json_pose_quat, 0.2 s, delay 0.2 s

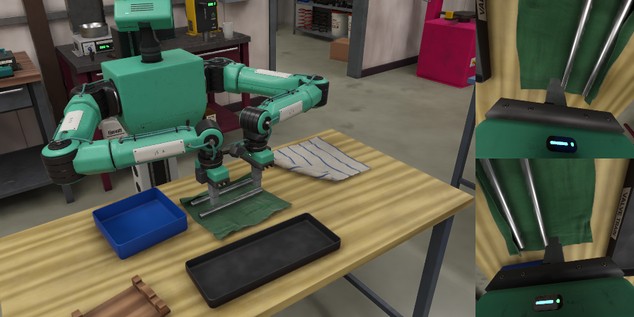R 577 -55 69, 0 0 -100, 100 5 0, 0. L 570 99 69, 0 0 -100, -100 -7 0, 0. Base. Camera 1462 -489 736, -76 44 -48, 53 85 -4
{"right": {"position": [0.577, -0.055, 0.069], "rotation": [0.001, -0.687, -0.726, -0.001], "gripper": 0.000}, "left": {"position": [0.570, 0.099, 0.069], "rotation": [0.001, -0.732, 0.681, -0.002], "gripper": 0.000}, "base": [0.000, 0.000, 0.000]}

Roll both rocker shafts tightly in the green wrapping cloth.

{"right": {"position": [0.576, -0.055, 0.050], "rotation": [0.000, -0.688, -0.726, -0.002]}, "left": {"position": [0.568, 0.099, 0.051]}}
